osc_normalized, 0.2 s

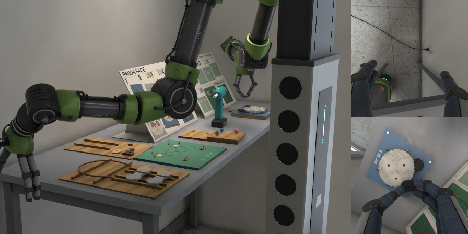R 401 -682 103, -2 -2 -100, 71 70 -3, 17, tips 0 -18 145, 12 17 147, -12 14 147. L 391 646 67, 12 12 -99, 99 -1 12, 126, tips 0 75 145, 12 -74 147, -12 -74 147. Base. Camera -563 1332 495, 55 -81 -23, -83 -56 0

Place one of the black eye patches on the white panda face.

[-0.102, -0.103, -0.111, 0.026, -0.015, -0.065, 0.97, 0.000, 0.000, 0.000, 0.000, 0.000, 0.000, 0.000, 0.000, 0.000, 0.000, -0.002, 0.002, 0.000, 0.000, 0.000, -1.00, 0.000, 0.000, 0.000, 0.000, 0.000, 0.000, 0.000, 0.000, 0.000, 0.000, 0.000, 0.000]
